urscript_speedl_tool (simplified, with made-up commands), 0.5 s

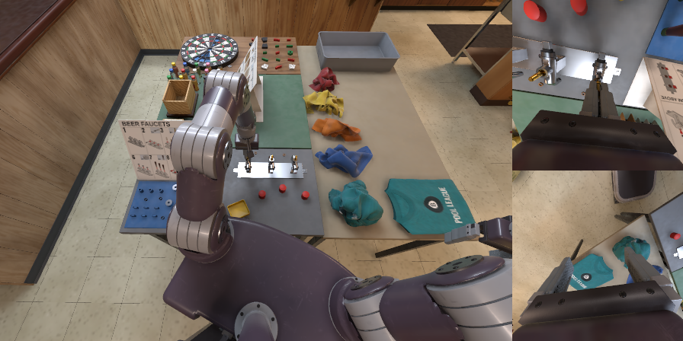R 552 561 96, 0 100 0, -91 0 42, 94. L -38 776 526, 0 100 1, -100 0 1, 8. Base. Head 25 60. Camera 920, 0 87 50, 100 0 0

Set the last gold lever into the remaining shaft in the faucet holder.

right: speedl(in_tool([0.000, 0.000, 0.000, 0.00, 0.00, 0.00]), a=5)
right: rq_move(0)
left: speedl(in_tool([-0.001, 0.000, 0.010, 0.00, 0.00, 0.00]), a=5)
left: rq_move(242)
set_base([0.000, 0.000, 0.000])
set_head([0.00, 0.00])
